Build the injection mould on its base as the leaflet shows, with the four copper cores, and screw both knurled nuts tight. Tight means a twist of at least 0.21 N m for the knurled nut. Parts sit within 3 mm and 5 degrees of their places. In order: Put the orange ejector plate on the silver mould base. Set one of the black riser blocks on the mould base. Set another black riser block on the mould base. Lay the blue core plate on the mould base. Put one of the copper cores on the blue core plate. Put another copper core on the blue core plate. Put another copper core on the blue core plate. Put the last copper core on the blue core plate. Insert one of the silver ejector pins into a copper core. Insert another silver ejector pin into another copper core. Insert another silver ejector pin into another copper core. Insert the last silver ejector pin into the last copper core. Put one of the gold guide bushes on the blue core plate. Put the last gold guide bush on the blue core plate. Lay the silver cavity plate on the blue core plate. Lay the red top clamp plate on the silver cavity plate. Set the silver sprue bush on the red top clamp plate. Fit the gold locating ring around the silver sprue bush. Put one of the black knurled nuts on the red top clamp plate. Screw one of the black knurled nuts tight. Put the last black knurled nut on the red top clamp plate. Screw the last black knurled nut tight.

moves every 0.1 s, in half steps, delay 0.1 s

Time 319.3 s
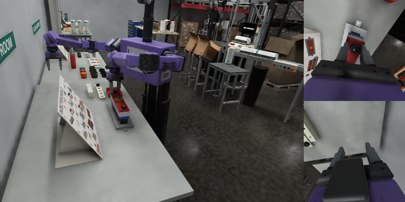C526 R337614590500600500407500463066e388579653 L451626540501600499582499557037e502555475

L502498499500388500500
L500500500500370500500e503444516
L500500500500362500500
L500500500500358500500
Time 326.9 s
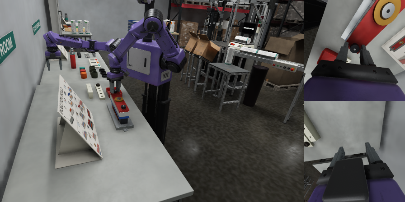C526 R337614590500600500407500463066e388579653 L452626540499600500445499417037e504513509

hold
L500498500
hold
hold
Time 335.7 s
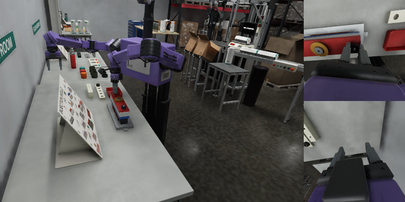C526 R337614590500600500407500463066e388579653 L452627540501600500509500600025e502545479

L498500501502648499500e498570478
L500500503502644499500
L500500503502628499500
L500500503502604499500e501550486
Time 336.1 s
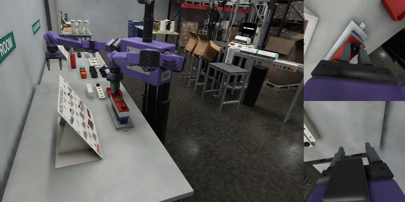C526 R337614590500600500407500463066e388579653 L452627540501600499569500573025e502553476

L500500503503570500500
hold
hold
hold
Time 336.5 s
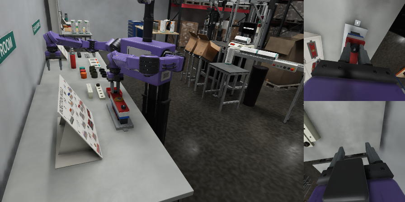C526 R337614590500600500407500463066e388579653 L452627540501600500591499542025e502559474

hold
L500500503500500500500
L500500503500496500514
L500500503500476500512
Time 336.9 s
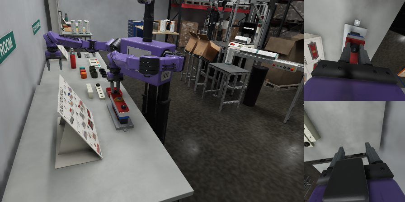C526 R337614590500600500407500463066e388579653 L452627540501600500591499541036e502560474

L500500503500450500500
L501500502500414500500
L503500500500384500500e500450513
L503500500500366500500
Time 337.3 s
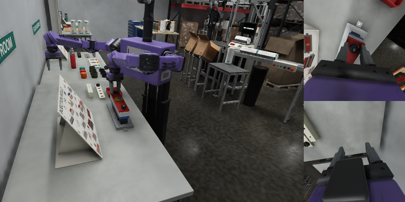C526 R337614590500600500407500463066e388579653 L452627540501600500571499570037e502554476

L500500500500356500500e503442516
L500498500500354500500
L500498500500352500500
L500500500500352500500e503438526
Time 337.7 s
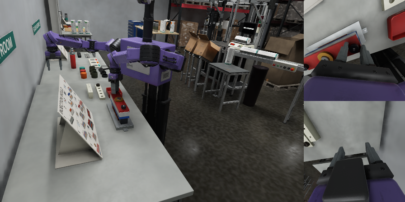C526 R337614590500600500407500463066e388579653 L452627540501600501504499600037e502545479

L500500500500352500500
L500500500501352502500
L499498498500352500500
L500498500500352500500e503432547
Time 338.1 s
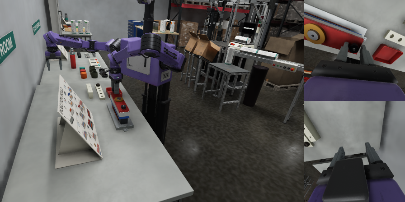C526 R337614590500600500407500463066e388579653 L452627540500600501432499574037e503535484

L500498500500352500500
L500500500500352500500
L499500498500354500500e503436563
L499500498500354500500
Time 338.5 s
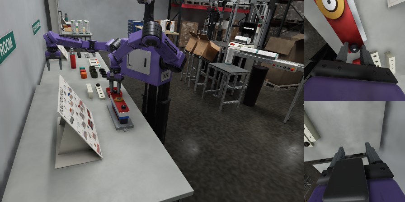C526 R337614590500600500407500463066e388579653 L452627540499600501401499515037e503527490

L499498498500352500500
L500498500500352500500e504446577
L502500499500356500500
L502500499500372500500
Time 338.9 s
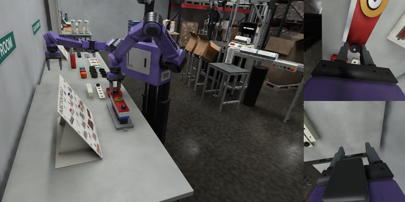C526 R337614590500600500407500463066e388579653 L451627540499600500425499434037e503516504

L500500497500394500500
L499500498500430500500
L500500500
hold
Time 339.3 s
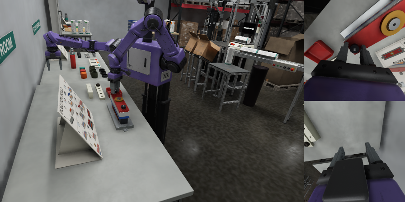C526 R337614590500600500407500463066e388579653 L451627540499600499463499407037e504512512

hold
hold
hold
L500500500500524500463
L500500500500552500500
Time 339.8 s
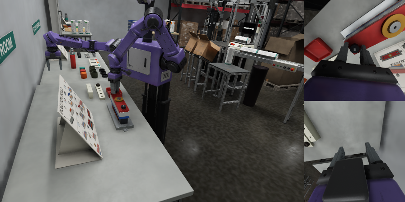C526 R337614590500600500407500463066e388579653 L451627540499600499464499407035e504512512

L501500502500590500500e496528441
L501500502500618500500
L501500502500636500500
L501500502500646500500
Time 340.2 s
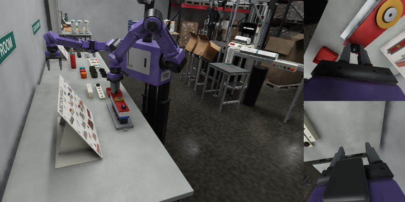C526 R337614590500600500407500463066e388579653 L451627540499600500427499431025e503516503

L501500502500650500500e498564416
L501500502502652499500
L501500502502652499500
L501500502502652499500
